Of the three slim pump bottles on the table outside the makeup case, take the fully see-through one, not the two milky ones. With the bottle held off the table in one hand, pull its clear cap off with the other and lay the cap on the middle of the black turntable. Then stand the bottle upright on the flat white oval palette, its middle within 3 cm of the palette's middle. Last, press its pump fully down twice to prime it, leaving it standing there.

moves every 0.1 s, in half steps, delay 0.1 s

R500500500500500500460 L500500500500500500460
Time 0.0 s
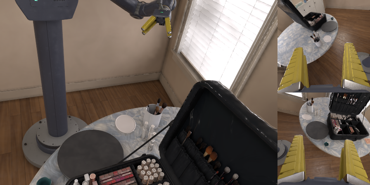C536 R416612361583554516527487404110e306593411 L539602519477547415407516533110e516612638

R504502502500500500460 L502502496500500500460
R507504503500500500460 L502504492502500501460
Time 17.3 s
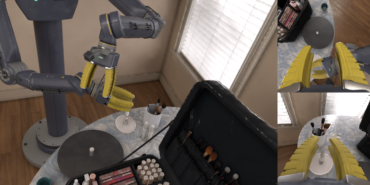C536 R517653436597525495495500400020e379654464 L480623410486593467408500538071e530586503

hold
hold
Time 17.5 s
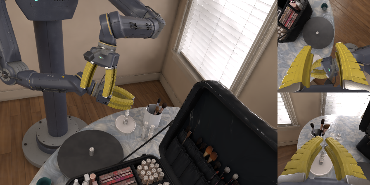C536 R517653436597524495495500400000e379654464 L480623410486593467408500538071e530586503

hold
hold
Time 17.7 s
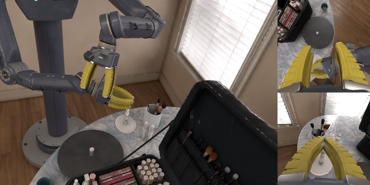C536 R517653436597524495495500400000e379654464 L480623410486593467408500538071e530586503

hold
hold
R498508499
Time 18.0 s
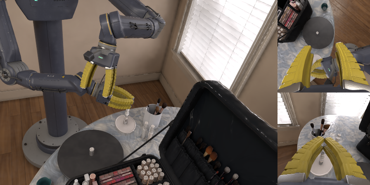C536 R517653436597524495495500400000e379654464 L480623410486593467408500538071e530586503

R498516499
R498520499
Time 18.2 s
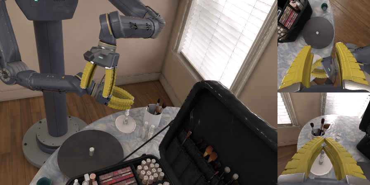C536 R517655436597524495495500400000e378654464 L480623410486593467408500538071e530586503

R500520500
R497522501
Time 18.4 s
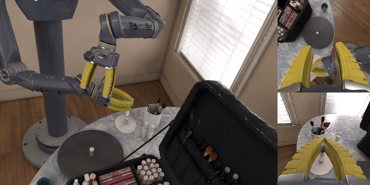C536 R517657435597524495495500400000e378654464 L480623410486593467408500538071e530586503

R497524501
R496530500
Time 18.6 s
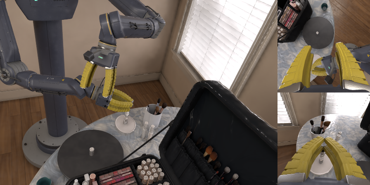C536 R517658436597523495495500400000e378654464 L480622410486593467408500538071e530586503

R495534502
R495536502
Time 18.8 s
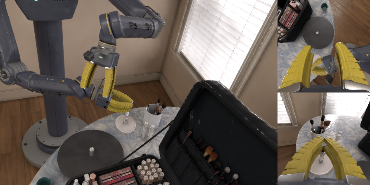C536 R517658436597522495495500400000e377654464 L480622410486593467408500538071e530586503

R495538502
hold
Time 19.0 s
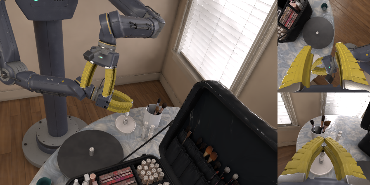C536 R517658436597522495495500400000e378654464 L480622410486593467408500538071e530586503

hold
hold
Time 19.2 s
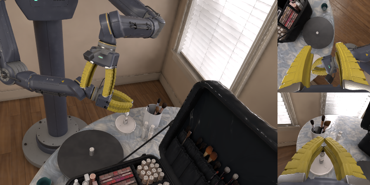C536 R517658436597522495495500400000e377654464 L480622410486593467408500538071e530586503

hold
hold
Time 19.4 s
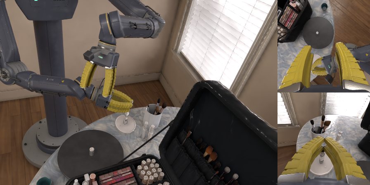C536 R517658436597522495495500400000e377654464 L480622410486593467408500538071e530586503

R496528498
R496518498
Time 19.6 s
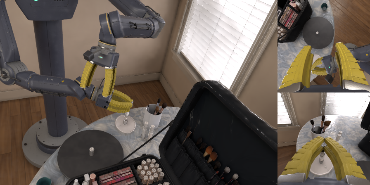C536 R517658436597523495495500400000e378654464 L480622410486593467408500538071e530586503

R498506499
R500494500
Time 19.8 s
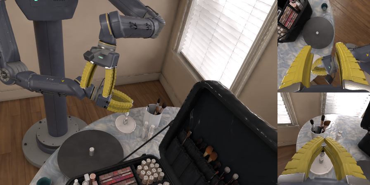C536 R517658436597523495495500400000e378654464 L480622410486593467408500538071e530586503

R502490501
R502490501
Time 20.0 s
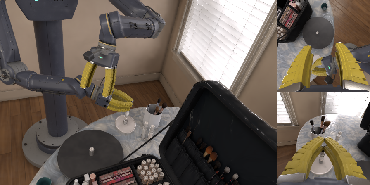C536 R517657436597524495495500400000e378654464 L480623410486593467408500538071e530586503

hold
R500500500
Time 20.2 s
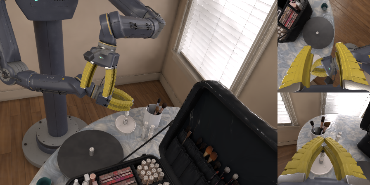C536 R517656436597524495495500400000e378654464 L480623410486593467408500538071e530586503

R498512499
R497524501
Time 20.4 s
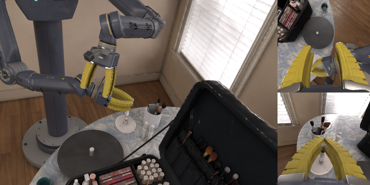C536 R517657436597524495495500400000e378654464 L480623410486593467408500538071e530586503

R497530501
R496538500
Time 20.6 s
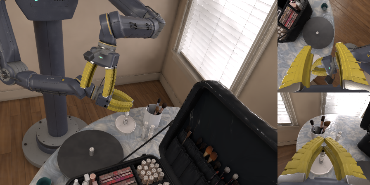C536 R517658436597523495495499400000e378654464 L480622410486593467408500538071e530586503

R494538499
R493542501
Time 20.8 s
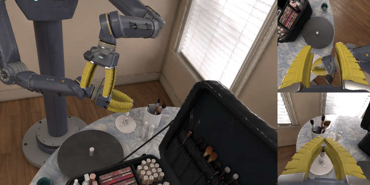C536 R517658436597522495495500400000e378654464 L480622410486593467408500538071e530586503

hold
hold
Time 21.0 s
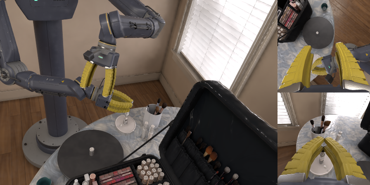C536 R517658436597522495495499400000e377654464 L480622410486593467408500538071e530586503

hold
R496532500
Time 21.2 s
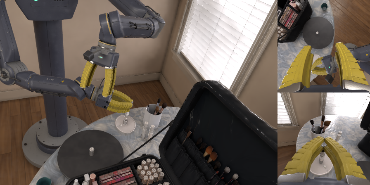C536 R517658436597522495495499400000e377654464 L480622410486593467408500538071e530586503

R496522500
R497516501
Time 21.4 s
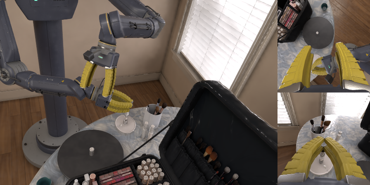C536 R517658436597523495495500400000e377654464 L480622410486593467408500538071e530586503

R497508501
R498492499
